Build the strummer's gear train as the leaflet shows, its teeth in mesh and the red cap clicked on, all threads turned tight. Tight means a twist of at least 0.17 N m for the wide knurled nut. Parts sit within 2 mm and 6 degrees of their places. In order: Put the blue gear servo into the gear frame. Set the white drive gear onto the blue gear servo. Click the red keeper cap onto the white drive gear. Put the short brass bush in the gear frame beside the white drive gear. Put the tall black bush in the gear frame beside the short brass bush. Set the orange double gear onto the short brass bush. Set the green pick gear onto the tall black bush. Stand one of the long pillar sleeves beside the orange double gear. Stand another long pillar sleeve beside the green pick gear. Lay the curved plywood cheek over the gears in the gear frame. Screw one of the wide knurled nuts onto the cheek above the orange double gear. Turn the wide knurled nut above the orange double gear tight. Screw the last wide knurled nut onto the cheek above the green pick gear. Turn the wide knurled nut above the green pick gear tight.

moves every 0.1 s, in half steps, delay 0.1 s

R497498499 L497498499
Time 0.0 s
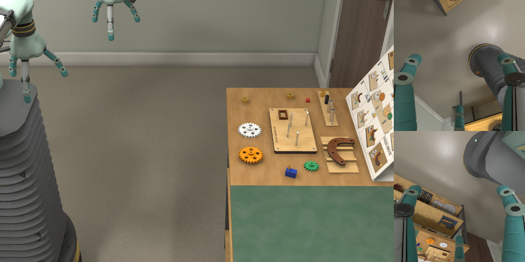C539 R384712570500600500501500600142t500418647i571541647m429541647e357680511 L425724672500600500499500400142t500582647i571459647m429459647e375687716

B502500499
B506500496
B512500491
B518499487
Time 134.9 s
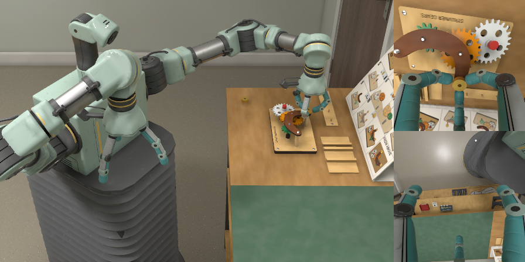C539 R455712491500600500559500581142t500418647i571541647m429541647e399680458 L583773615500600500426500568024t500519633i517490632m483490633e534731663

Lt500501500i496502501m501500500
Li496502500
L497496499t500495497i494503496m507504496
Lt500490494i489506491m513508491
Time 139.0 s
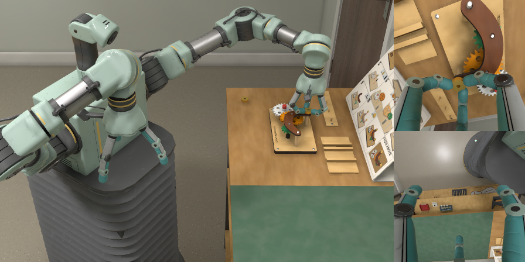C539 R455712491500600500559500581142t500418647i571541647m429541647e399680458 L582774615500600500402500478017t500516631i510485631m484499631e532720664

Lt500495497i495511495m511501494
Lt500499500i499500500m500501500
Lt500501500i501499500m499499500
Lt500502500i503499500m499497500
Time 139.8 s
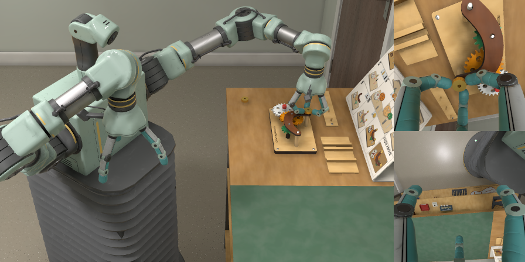C539 R455712491500600500559500581142t500418647i571541647m429541647e399680458 L583774615500600500402500479028t500522631i515484631m479496631e532719664

Li504503501m501494501
Lt500500501
hold
hold
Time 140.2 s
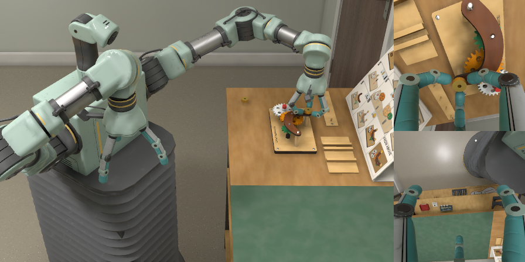C539 R455712491500600500559500581142t500418647i571541647m429541647e399680458 L583774615500600500402500479032t500524633i520488632m479489632e532719664

L496484501t500502500i502499500m499499500
L496462501
L485446510502484499500i502500500
L468446524502454499500
L446464541500418500500
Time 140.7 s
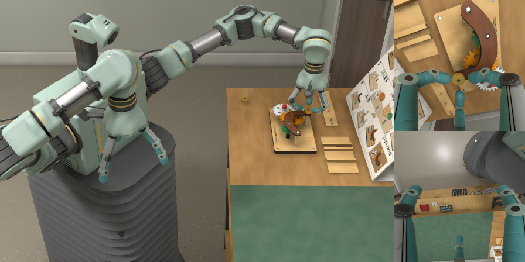C539 R455712491500600500559500581142t500418647i571541647m429541647e399680458 L581768616500600500404500472035t500526633i522487632m478488632e531717665

L428490558500388500500
L416510569500368500500
L409522573500358500500
L408526574500354500500
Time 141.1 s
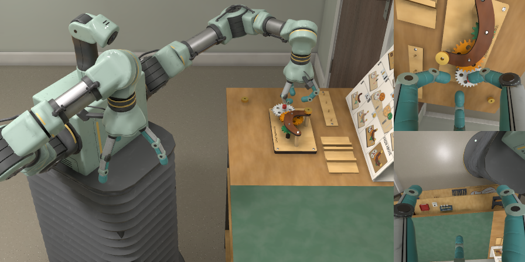C539 R455712491500600500559500581142t500418647i571541647m429541647e399680458 L570768626501600500441500420035t500526633i522487632m478488632e523725677

L405526574500352500500
L405528574501352502500
L405528574499352503500
L407528573499354503500e424572559
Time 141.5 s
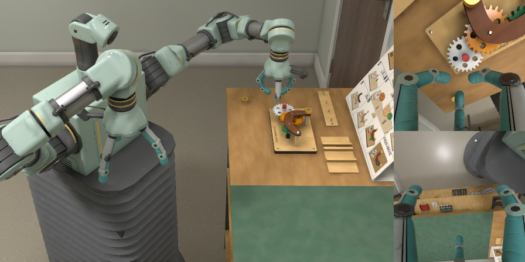C539 R455712491500600500559500581142t500418647i571541647m429541647e399680458 L555773637501600500517500401035t500526633i522487632m478488632e513739688

L408528574498354501500e412556559
L411530572501356502500e409538554
L418530568501362502500e405526552
L433532555501388502500e417516541
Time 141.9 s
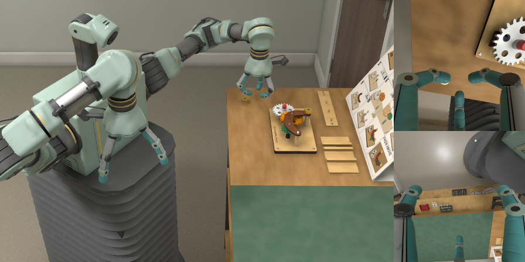C539 R455712491500600500559500581142t500418647i571541647m429541647e399680458 L541778648500600499581499442035t500526633i522487632m478488632e498747697

L452540537501428502500e437512528
L473536521501464502500e459508518
L486524507
hold
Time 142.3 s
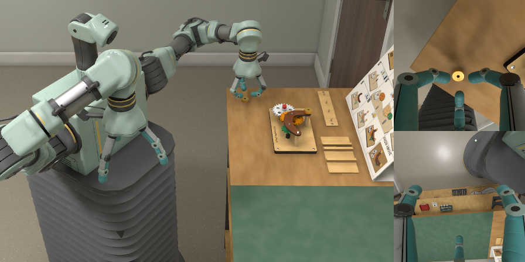C539 R455712491500600500559500581142t500418647i571541647m429541647e399680458 L535784653500600500595500470035t500526633i522487632m478488632e489749701

L496502501
hold
hold
hold
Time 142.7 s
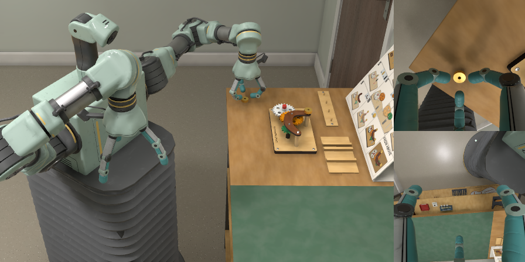C539 R455712491500600500559500581142t500418647i571541647m429541647e399680458 L535785653500600500596500471035t500526633i522487632m478488632e489749701

hold
hold
L500498500
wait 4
L497508499
L496518498t500495500i496502500m503501500
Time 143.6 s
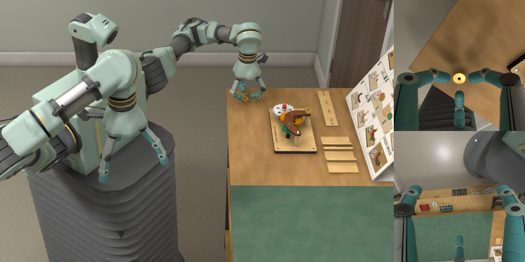C539 R455712491500600500559500581142t500418647i571541647m429541647e399680458 L535785653500600500596500471035t500526633i522487632m478488632e489749701

L496526498t500494500m504502500e494502502
L496526498i496502500e494500502
L497518499t500497500i496502500m504502500e492490506
Lt500497500i496502500m504502500
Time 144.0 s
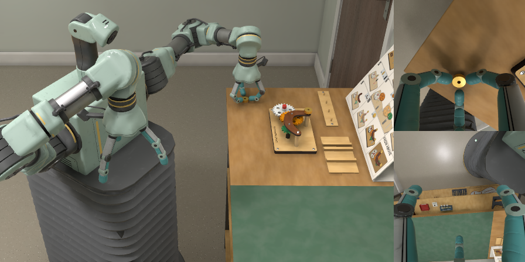C539 R455712491500600500559500581142t500418647i571541647m429541647e399680458 L535789653500600500596500470026t500520633i518489632m481489632e488750701

Lt500497500i496502500m504502500
Lt500501500i499500500m504502500
Lt500499498i497502498m502501498
Lt500496497i494504496m505503496
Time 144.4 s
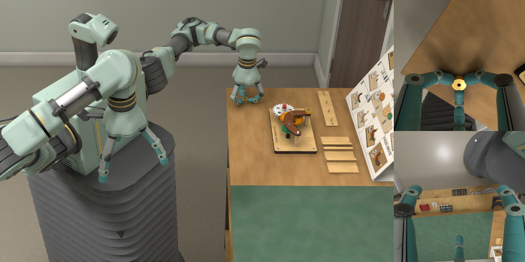C539 R455712491500600500559500581142t500418647i571541647m429541647e399680458 L535790653500600500596500471021t500519633i516491633m484491633e487749702

hold
hold
L499474496i494503496
L503452491502494499500
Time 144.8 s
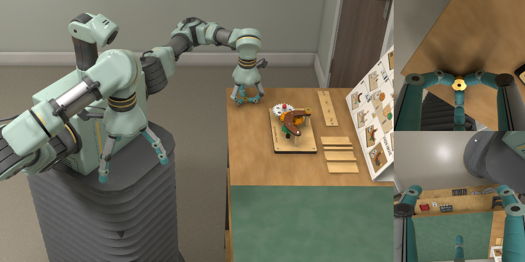C539 R455712491500600500559500581142t500418647i571541647m429541647e399680458 L535790653500600500596500471020t500518632i516491632m485492631e487749702

L515436468502466499500m505503497
L528436445500432500500
L542448419500402500500i494504496m506503497
L552458402500382500500t500495497i492505495m507503496
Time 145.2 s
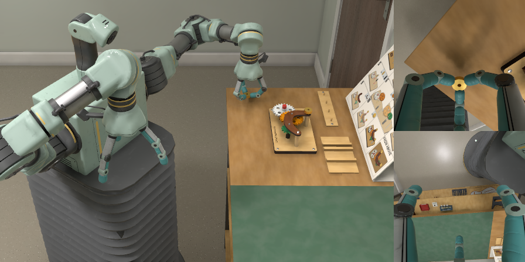C539 R455712491500600500559500581142t500418647i571541647m429541647e399680458 L538781648500600500600500490019t500518632i515491632m484492631e497744698

L555466393500374500500
L556470390500370500500m507503496
L558470389500368500500
L559472388500364500500
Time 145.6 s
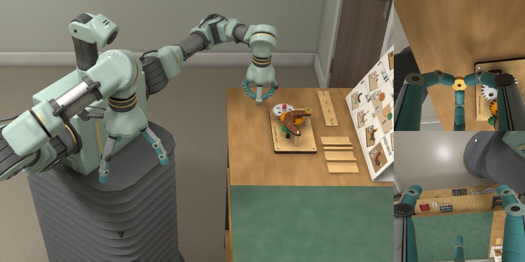C539 R455712491500600500559500581142t500418647i571541647m429541647e399680458 L547776632500600500584500554019t500518632i515492632m485492631e514737687

L562470384499362498500
L562470381499358498500
L564470380499356498500
L563470378499356498500e578464383
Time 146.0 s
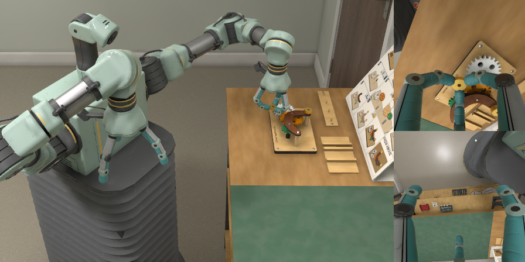C539 R455712491500600500559500581142t500418647i571541647m429541647e399680458 L558772614500600500525500597019t500518632i515492632m485492631e528729672

L562472381499358498500
L558474389499364498500
L547488408499388498500
L531510438500424500500
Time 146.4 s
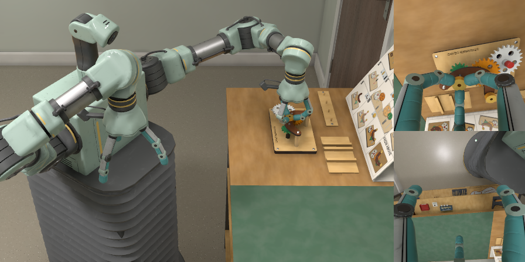C539 R455712491500600500559500581142t500418647i571541647m429541647e399680458 L568768596500600500451500587019t500518632i515492632m485492631e538726655

L515522466500460500500
L505520487
hold
hold
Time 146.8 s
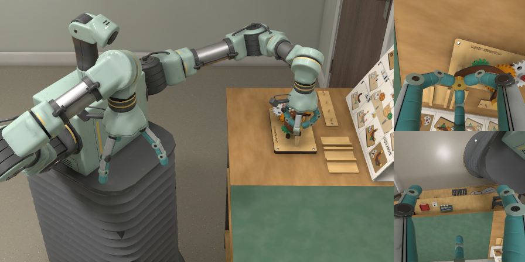C539 R455712491500600500559500581142t500418647i571541647m429541647e399680458 L571771589500600500431499572019t500518632i515492632m485492631e540727651

L497496499499500498500
hold
hold
L497498502
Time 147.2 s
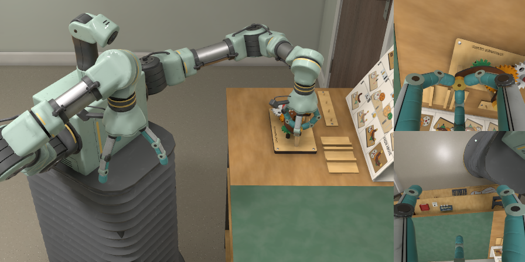C539 R455712491500600500559500581142t500418647i571541647m429541647e399680458 L571771589500600500431500572019t500518632i515492632m485492631e540728651

hold
L499502503
L498504501
L498506501
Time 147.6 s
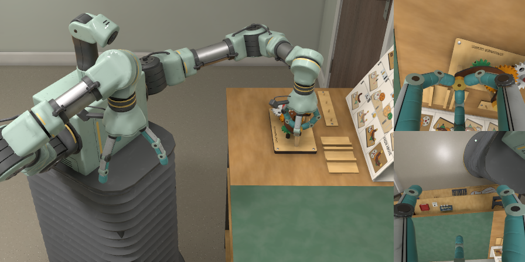C539 R455712491500600500559500581142t500418647i571541647m429541647e399680458 L572772590500600500431500572019t500518632i515492632m485492631e540728651

L497506499
hold
hold
hold
L497500499500544500500t500493496i489507492m511506493
